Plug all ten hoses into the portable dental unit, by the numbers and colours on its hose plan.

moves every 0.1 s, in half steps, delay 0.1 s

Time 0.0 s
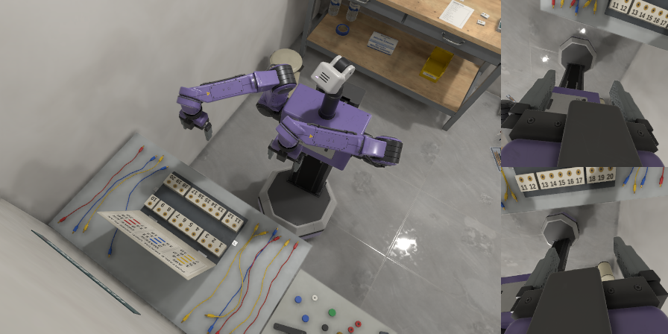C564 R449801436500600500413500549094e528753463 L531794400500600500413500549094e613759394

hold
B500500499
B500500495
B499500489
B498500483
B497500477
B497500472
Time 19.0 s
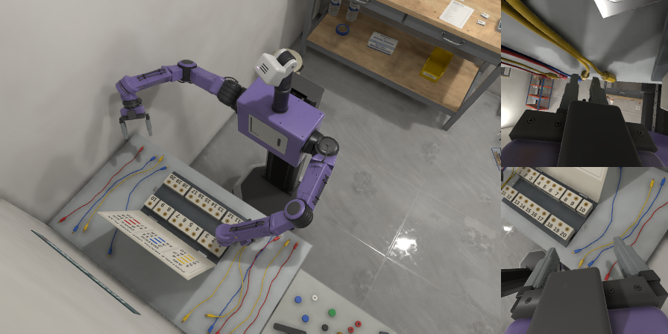C564 R378843455512573433402500483094e424839546 L517903365575562523470500596022e547825362

hold
hold
hold
L500502500
L500504500
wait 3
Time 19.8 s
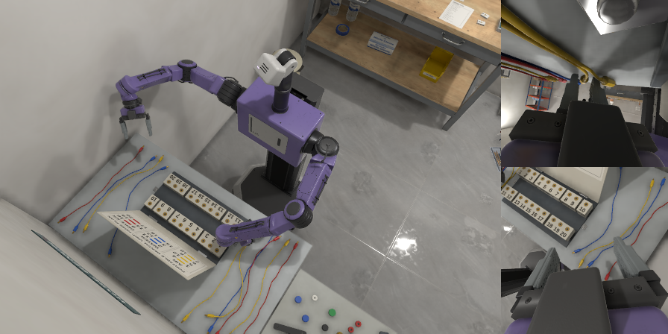C564 R378843455512573433402500483094e424839546 L517904365575562523470500596022e547827362

L500502500500500500478
L500500500
hold
hold
hold
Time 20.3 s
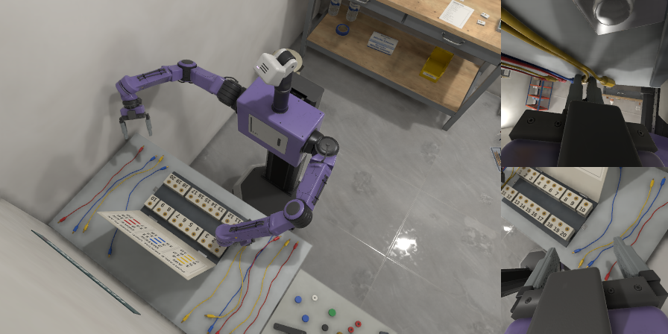C564 R378843455512573433402500483094e424839546 L517904365575562523471500596012e547827362

hold
L503462503497500503500
L507422507493498507500
L518378516488494511500e558396480
L530358527484492515500e583382482
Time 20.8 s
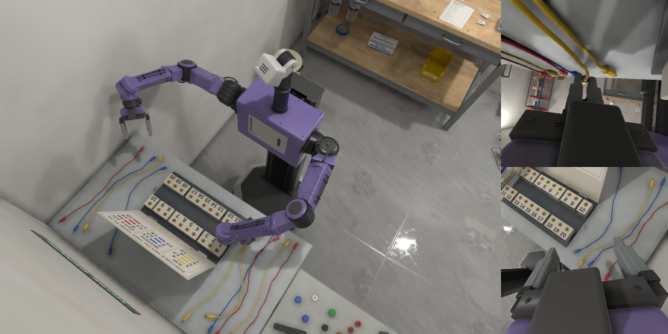C564 R378843455512573433402500483094e424839546 L517898366574564522470502596012e548823361

R501498501499500501500 L542348535481490517500e598376490
L549346542479488519500e608378500
L556346547478486520500e614382513
L560348551478486520500e618388526
L564350556476484521500e623396538
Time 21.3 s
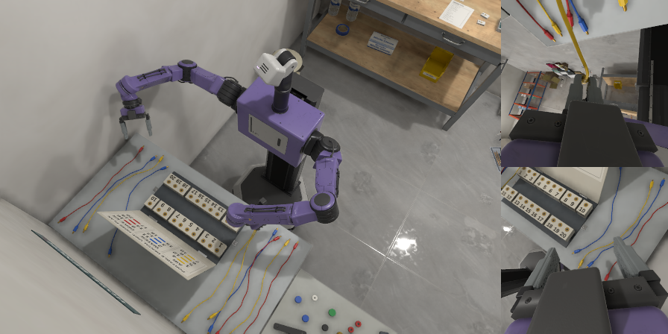C564 R378843455511573433402499483094e425839546 L525869372563576517463510592012e567800359

L565354557478484523500e625406549
L561354561477482526500e627416560
L550356565480482532500e623430567
L517366573485484540500e603450561
L476386578492486551500e571470543
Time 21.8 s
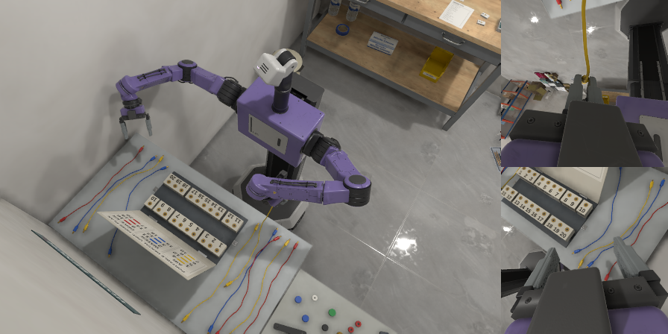C564 R378843455511573433402499483094e425839546 L535843382548587511452516586012e591782368

L423438570502496552500e512494508
L377490552511504552500e460514477
L345536532515512546500e420530456
L329558514512514543500e400534455
L326566501502512541500e392536460
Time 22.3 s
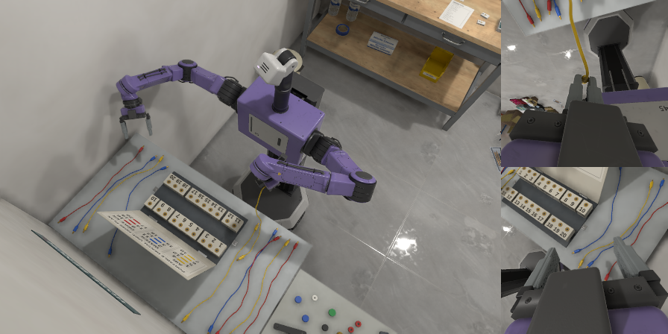C564 R378842455511573433402499483094e425839546 L519833395516598512448498585012e594780370

L326564492495508539500e390534470
L325560485487504539500e388532480
L323556477481500539500e389530490
L322554467474496537500e387526500
L322550461470494538500e388524510
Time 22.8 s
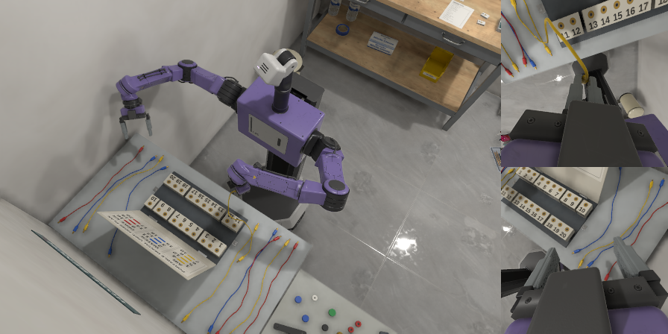C564 R378842455511573433402499483094e425839546 L489844393496600508453491588012e572786365

L324548457467490538500e387524518
L325546453464488538500e390524527
L327548451464488538500e389530532
L330554449464488538500e390538537
L337564450465488539500e395548538
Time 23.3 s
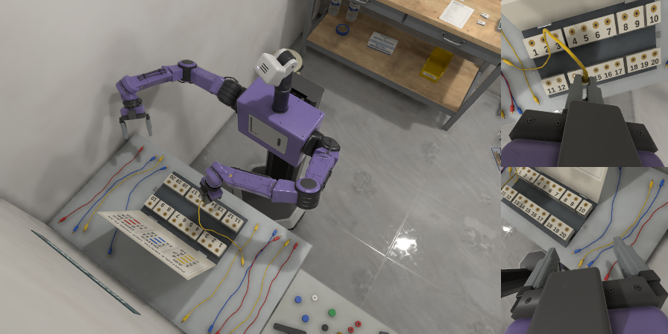C564 R378843455511573433402499483094e425839546 L456854385473595487448498586012e550790368

L348578451470488538500e405560537
L378602457477492534500e419572530
L410622463483494529500e438578521
L439626469489498521500e453580513
L460614474
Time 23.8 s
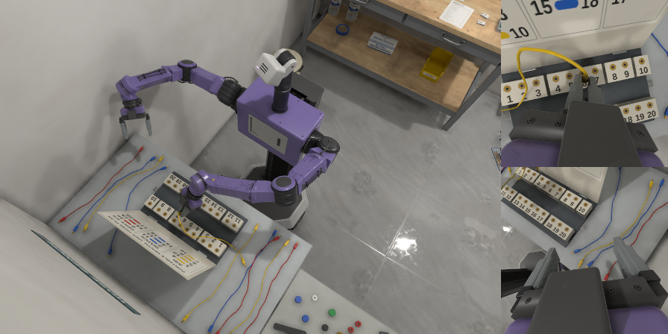C564 R378843455511573433402499483094e425839546 L427872375454582466442501582012e532802375

L477580483
L489546491
hold
hold
hold
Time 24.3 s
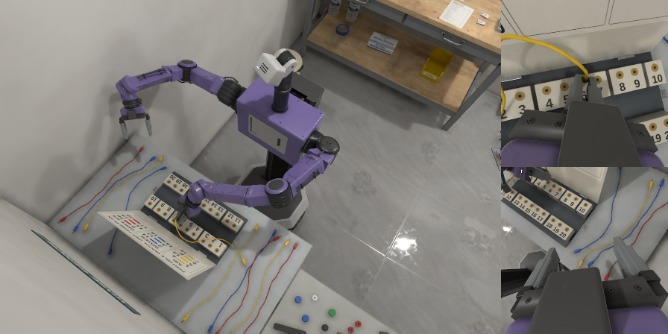C564 R378843455511573433402499483094e425839546 L423885372451580465442500582012e527811377

hold
L503518500
L506532500
L506538500
L503534500
L500530500
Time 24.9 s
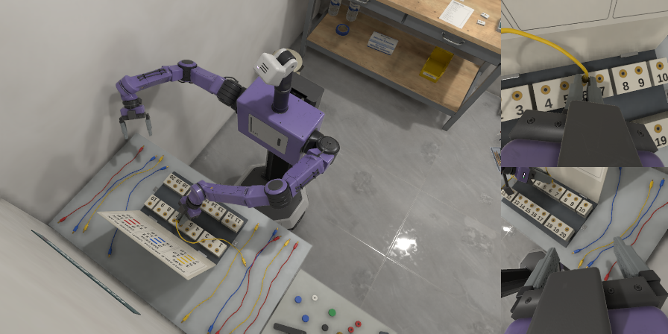C564 R378843455511573433402499483094e425839546 L423888372451580465442500582012e527812377

L500528500
hold
hold
hold
hold
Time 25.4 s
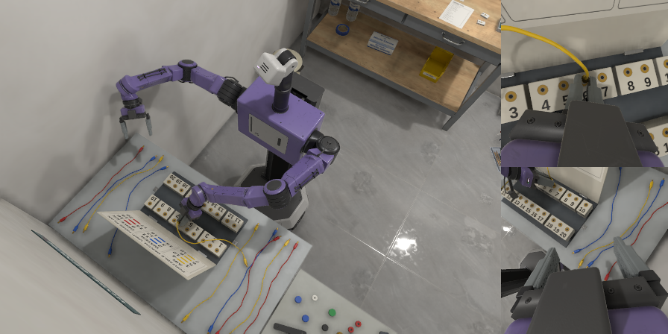C564 R378842456511573433402499483094e425839546 L423892372450579464442500582012e526814377

hold
hold
hold
L500514500
L499520499503500497500e497520500
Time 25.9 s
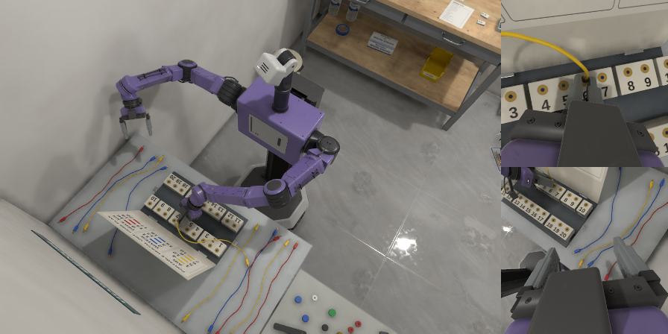C564 R378842456511573433402499483094e425839546 L423892372450579464442500582012e526814377

L499522499
L499524499
hold
hold
L500522500503500494500
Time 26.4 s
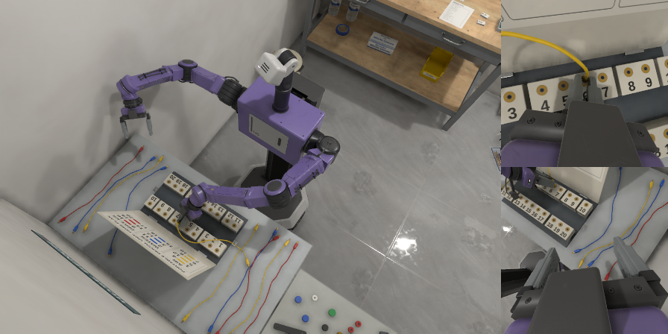C564 R378842456511573432402499483094e425839546 L423893372450579464442500581012e526816377

hold
hold
hold
L500524497504500496500
L500528497506500495500
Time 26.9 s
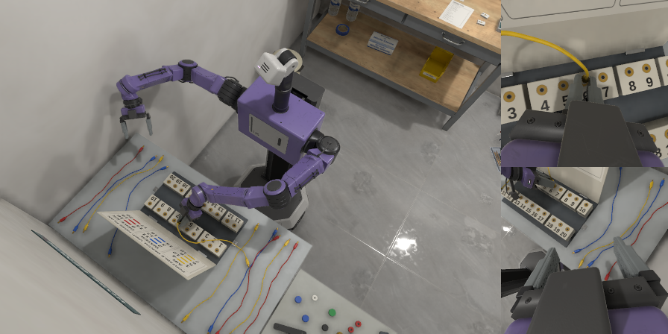C564 R378842456511573432402499483094e425839546 L423893372450579464442500581012e526816377

L500528497
hold
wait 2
L499516499502500496500
L499510499500500497500
L499504499500500500500
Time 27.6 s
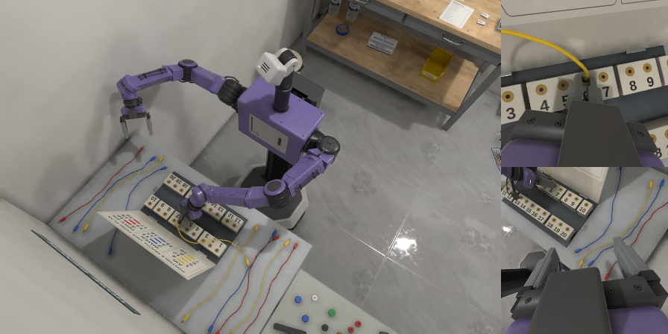C564 R378842456511573432402499483094e425839546 L424894372451580465442500581012e526817377

L497500500
hold
hold
hold
L497500500500500500510
hold
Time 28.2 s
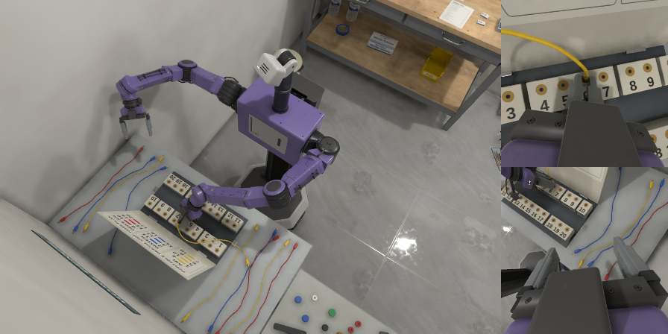C564 R378842455511573433402499483094e424839546 L424894372451580465442500581012e526816377

hold
hold
L504494502
L519464512
L537428523497502497500e531444480
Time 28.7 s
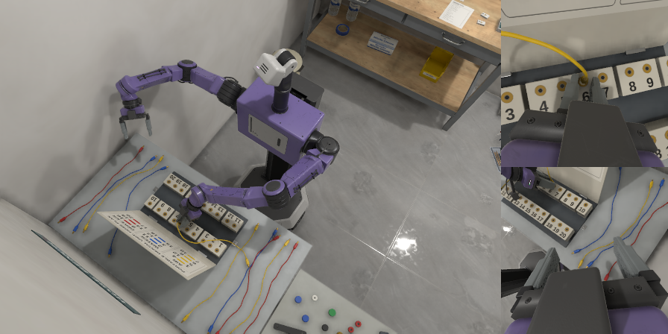C564 R378843455511573433402499483094e425839546 L423894372451580465442500581022e526816377

L551386532493506493500e542414481
L562362533488512484500e549402486
L576366510476526468500e553402490
L592386479466540450500e556416490
L602424446461552436500e556440485
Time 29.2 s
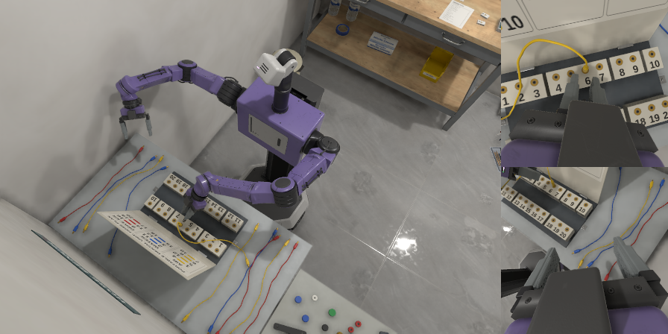C564 R378843455511573433402499483094e425839546 L431877377453580464445505583022e533801374

L607456422460560426533e552464480
L611482411462562422500e548480478
L615498407465564419500e545488478
L622508409466564418500e545492478
L626516410469564415500e547496477
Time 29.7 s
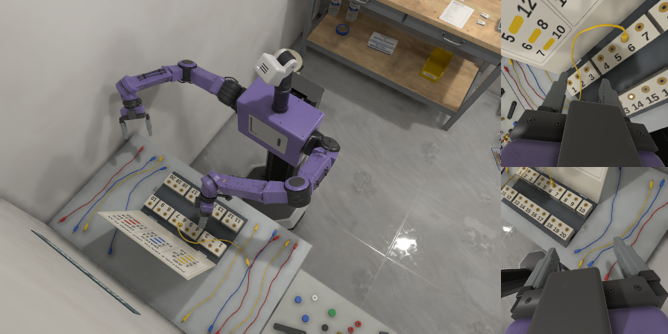C564 R378843455511573433402499483094e425839546 L452865364476586455493545589055e543793371

L633522412471562413500e547500477
L638526414473562414500e547502477
L639536415476560411500e542508478
L636548421481558410500e535514479
L623570430485556409500e515530481
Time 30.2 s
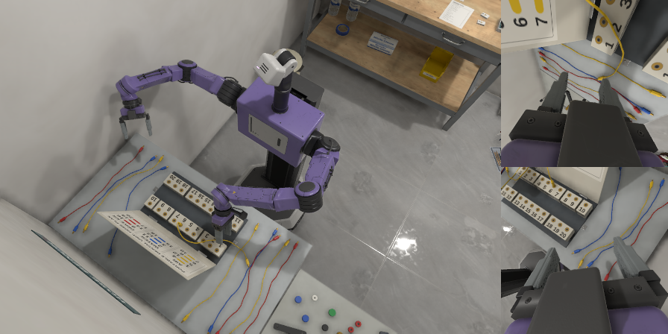C564 R378843455511573433402499483094e425839546 L477869347502582443555547569055e553793366

L606590442489552410500e494544484
L577604457493544420500e472556490
L551604473496534436500e456562496
L526576487498520459500e465548500
L513542494498510477500
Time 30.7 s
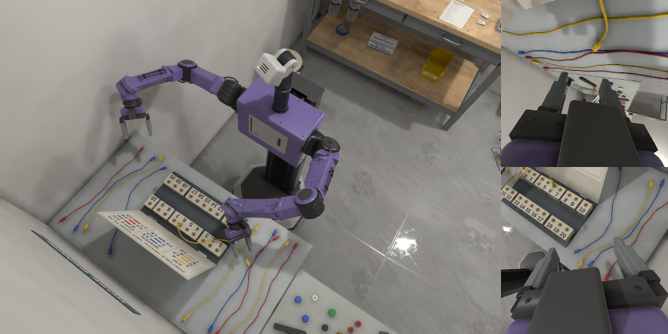C564 R378843455511573433402499483094e425839546 L495883337523571433589513544055e552801363

L504516499
hold
hold
hold
L505520493501506501467
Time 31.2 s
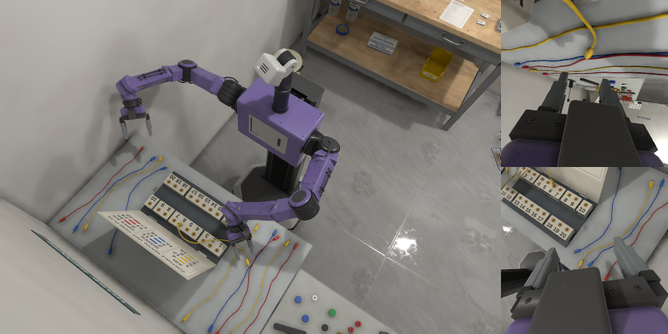C564 R378843455511573433402499483094e425839546 L497890335528567431593500538055e549804363

L509538486501512501500
L514554482501514501500
L512560481500514500500e512538486
L508558488
L503552494
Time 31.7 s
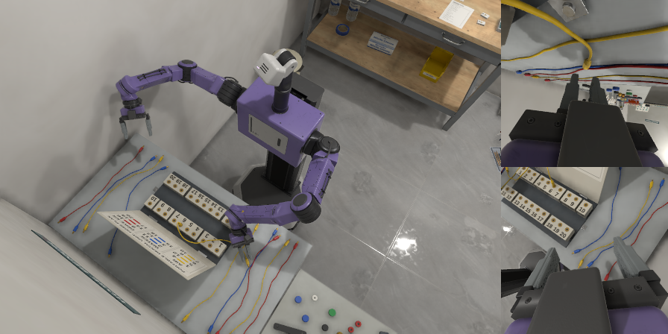C564 R378842455511573433402499483094e425839546 L499898333523567430595500531022e551808362

L501538499
L500524500
L500512500
L500504500500500500479
hold
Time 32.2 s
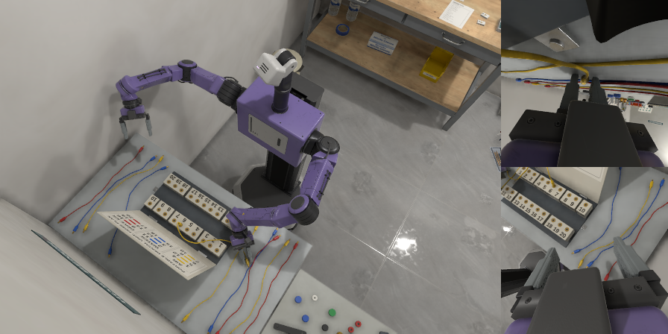C564 R378843455511573433402499483094e425839546 L499904332522567429595500530022e550813361

hold
hold
hold
hold
L493464504500496508500
L482428510500492518500e526454499
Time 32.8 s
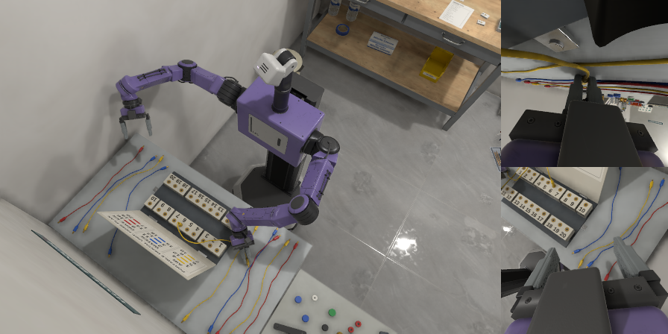C564 R378843455511573433402499483094e425839546 L499904333522567429595500530012e550813361

R500500500 L459390526500484535500e527436503
L434378543500476551500e521434508
L409384560501468567500e499440517
L387396572503462578500e480450523
L371414581506458584500e466460528
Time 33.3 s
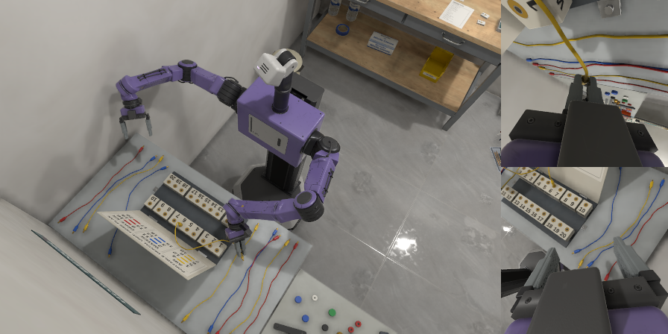C564 R378843455511573433402499483094e425839546 L491887338513571431589522540012e553803362

L364426585511456587500e455472530
L361436590517454587500e450482531
L358442593522454588500e447490531
L356448597529454587500e446498533
L353454597535456584500e443506532
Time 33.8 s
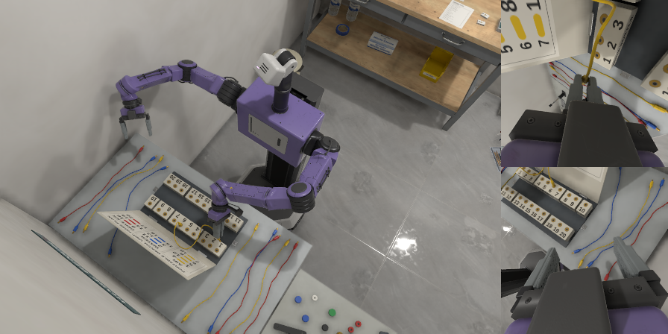C564 R378843455511573433402499483094e425839546 L465872354491577437548559565012e545797368

L352460598543456580500e442514534
L350466600548458578500e440522535
L349472601554458575500e439532536
L349480601559460571500e437538541
L348500594562460568500e435556542
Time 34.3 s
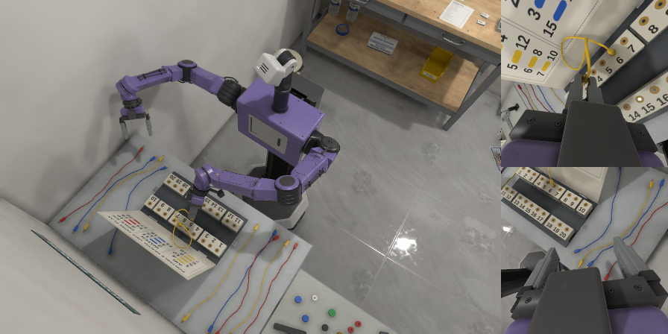C564 R378843455511573433402499483094e425839546 L437864373466580452494550587012e533799375

L353524582563462564500e437568543
L376566550552468552500e446582538
L406600518538476539500e454592533
L435616494521486524500
L456610484
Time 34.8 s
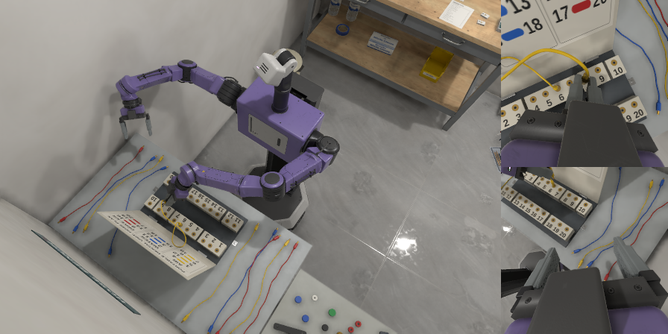C564 R378843456511573433402499483094e425839546 L410870387444577470460506591012e521812383

L474578486504498507500
L488546492
hold
hold
hold
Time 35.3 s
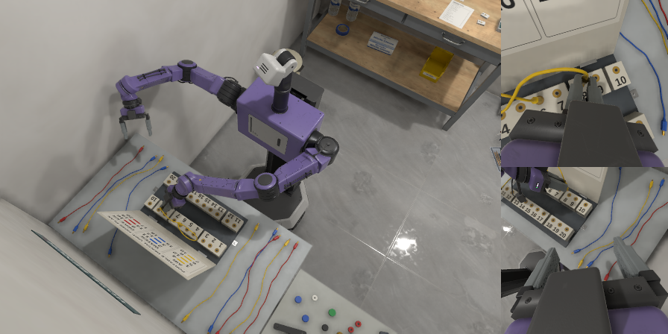C564 R378843455511573433402499483094e425839546 L404884385440575472457499590012e517822387

hold
hold
hold
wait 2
L501514499499500499500
L503528497
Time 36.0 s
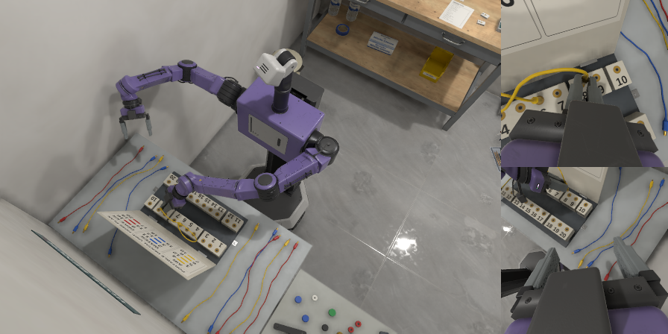C564 R378843455511573433402499483094e425839546 L404885385440575472457499590012e517822387

L503536497
L501534499
L501530499
L500526500
L500518500
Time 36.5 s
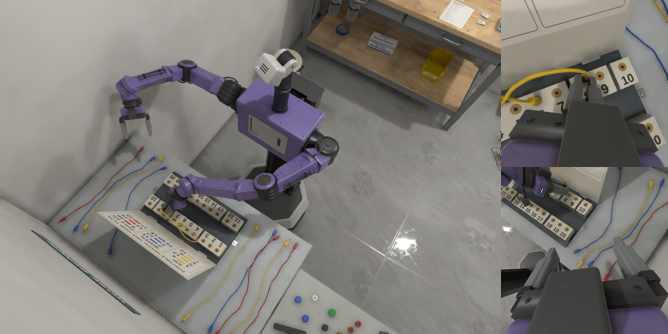C564 R378843455511573433402499483094e425839546 L404891385441575472457500590012e517825388

hold
hold
hold
hold
L501516499502500496500e498516504
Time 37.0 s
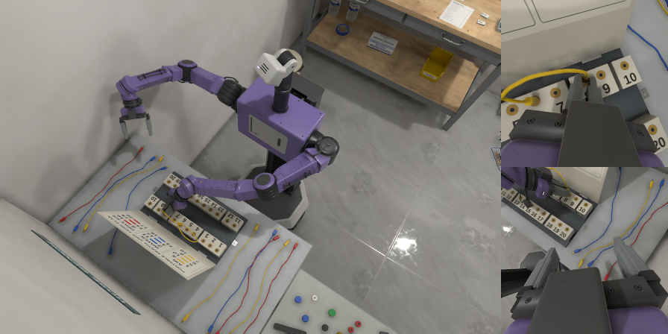C564 R378843455511573433402499483094e425839546 L404892385440575471457500590012e516826389

L501526499503500494500e498522507
L501536499505500493500
L501540499505500490500
L501536499
hold
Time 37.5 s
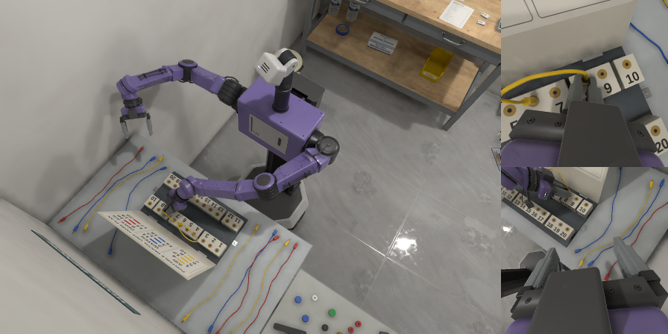C564 R379842456511573432402499483094e425839546 L405894385441576472457500590012e516828390

hold
L499526499503500494500
L499514499500500497500
L499502499500500500500
L499496499
L499492499500500503510
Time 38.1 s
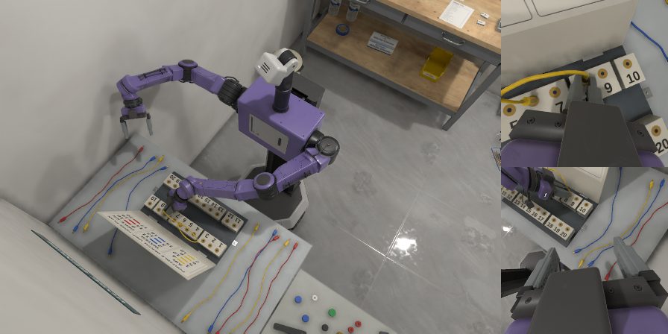C564 R379842456511573432402499483094e425839546 L405895385442576472457500590012e516828390

hold
hold
L501498501500500500500
hold
hold
